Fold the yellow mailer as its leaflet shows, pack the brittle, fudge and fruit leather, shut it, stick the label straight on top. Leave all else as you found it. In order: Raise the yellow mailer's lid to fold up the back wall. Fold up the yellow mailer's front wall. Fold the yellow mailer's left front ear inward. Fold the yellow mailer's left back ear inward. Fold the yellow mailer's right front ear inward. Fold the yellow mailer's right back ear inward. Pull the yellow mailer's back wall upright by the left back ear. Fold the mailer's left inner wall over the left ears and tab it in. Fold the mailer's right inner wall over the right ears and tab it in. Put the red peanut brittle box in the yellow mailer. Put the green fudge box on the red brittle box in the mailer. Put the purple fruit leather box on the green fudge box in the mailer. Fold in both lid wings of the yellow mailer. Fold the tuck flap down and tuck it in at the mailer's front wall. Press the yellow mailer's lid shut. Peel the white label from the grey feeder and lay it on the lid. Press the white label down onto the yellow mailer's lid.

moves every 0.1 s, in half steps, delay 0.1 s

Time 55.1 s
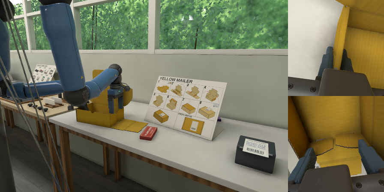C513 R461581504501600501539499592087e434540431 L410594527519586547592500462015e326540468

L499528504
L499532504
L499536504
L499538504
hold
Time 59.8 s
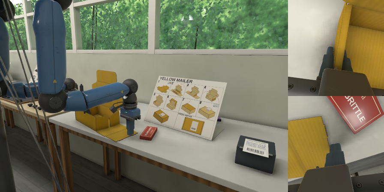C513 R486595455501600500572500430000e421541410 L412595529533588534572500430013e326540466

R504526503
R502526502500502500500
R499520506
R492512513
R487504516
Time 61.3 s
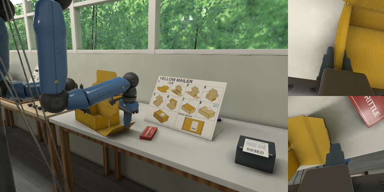C513 R480587462488598513570518430000e422541411 L412595529533588534572500430013e326540466

R472500531517500517500
hold
hold
hold
hold
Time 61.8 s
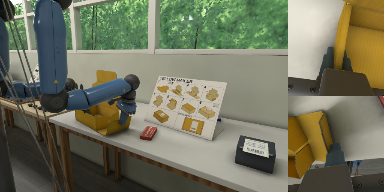C513 R475587467478595522567532433000e422541411 L412595529533588534572500430013e325540466

hold
R494478509503500486518
R488454518505500472540
R478442529503504462500
R471438535496506455540
R464442540493506460540
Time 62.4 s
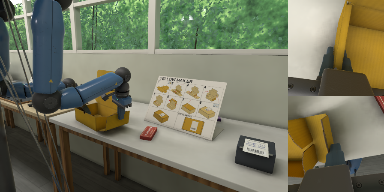C513 R472578470496597524571520433002e416540405 L412595529534588534572500430013e325540466

R459456545496506469540
R451476554497504485540
R444494561496500499527
R453512554499498508500
R466526542500498512500
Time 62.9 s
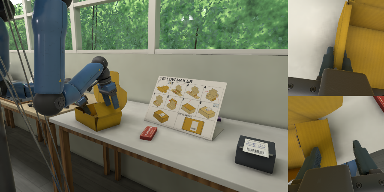C513 R459568483520596519571499429072e423540401 L412595529533588535572500430013e326540466

R474532532503496515500
R478532529507496516500
R488526518514494521500
R496520511524492525500
R501522508529490528500
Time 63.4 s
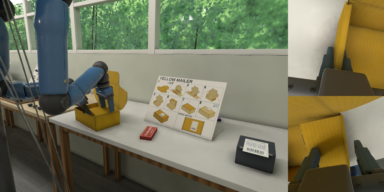C513 R452575491505596526572514432072e424540403 L412595529533588535572500430013e325540466

R499526508532490526500
R491528504522494514497
R486532499506498499496
R488532500492504478500
R495528503485510463488
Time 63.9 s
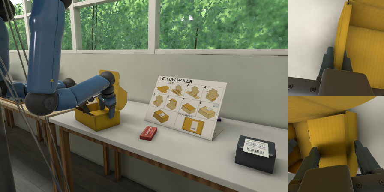C513 R450582492488588545572539443068e417539397 L412595529533588535572500430013e325540466

R506526503484514456500
R508530503487516459490
R510528502492514464488
R508528501499508473490
R507532505505504485500
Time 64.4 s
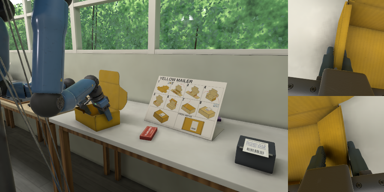C513 R451588491528590533572503431046e425538392 L412595529533588535572500430013e326540466

R508532510507502493486
R509522506
R507516505502502500490
R509512504500502500490
R510508502500502500490
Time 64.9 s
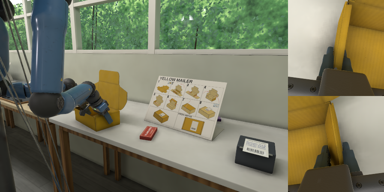C513 R453593489535586536571500430026e426538390 L412595529533588535572500430013e326540466

R510504502498502500490
R510504502498502500490
R508502501498500498491
R506502503498500498492
hold
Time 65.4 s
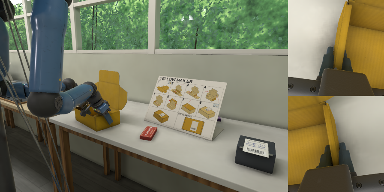C513 R454593489534587536571501430015e425537389 L412595529533588535572500430013e325540466

hold
hold
hold
hold
hold
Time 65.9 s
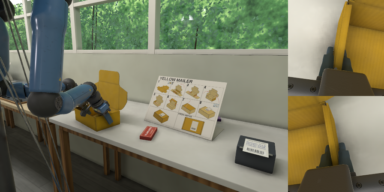C513 R455593489535587536571500430014e425537389 L412595529533588535572500431013e325540466

hold
hold
R504502503500502500508
R504504503
R504508503
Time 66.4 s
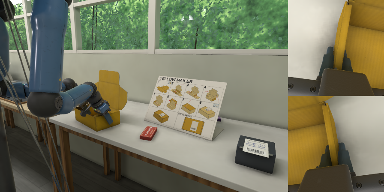C513 R455593489535587536571500430013e425537389 L412595529533588535572500431013e325540466

R504512503
R504518503
R504522503
R504524503
R504524503
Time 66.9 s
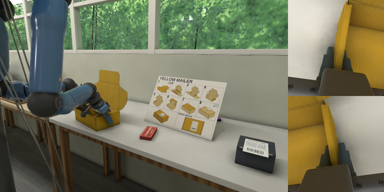C513 R455594489535587536571500430015e425537389 L412595529533588535572500431013e326540466

R504526503
R504530503
R504534503
R506536503
R505534505
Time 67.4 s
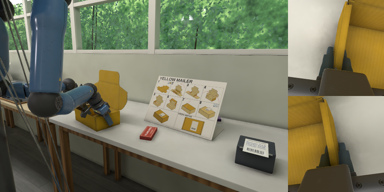C513 R455595489534587534571500429015e425538390 L412595529533588535572500431013e326540466

hold
hold
R505530505503500496515 L507526505503502496517
R505528505503500496540 L511530506503504496540
R505528505503500496540 L511532508503504496540
